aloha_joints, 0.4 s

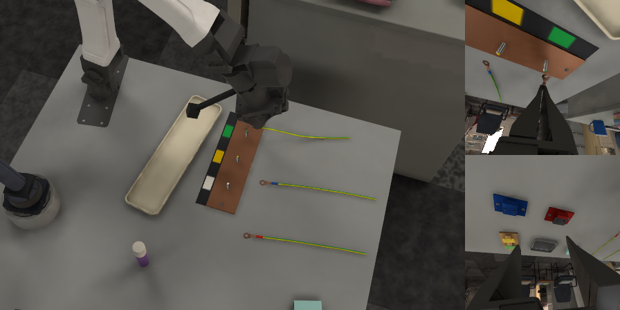R joints -3 -9 113 54 82 -21, 343 -305 122, 38 12 -92, -33 94 -1, 75. L joints 13 5 118 29 97 16, 412 232 48, 48 3 -88, -8 100 -2, 3. Camera 435 -393 1035, -6 48 -87, 99 15 2
[0.219, 0.094, 2.054, 0.512, 1.700, 0.273, 0.04, -0.047, -0.163, 1.979, 0.943, 1.430, -0.361, 1.00]

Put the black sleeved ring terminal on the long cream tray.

[0.219, 0.069, 1.992, 0.590, 1.700, 0.273, 0.00, -0.047, -0.163, 1.979, 0.943, 1.430, -0.361, 1.00]
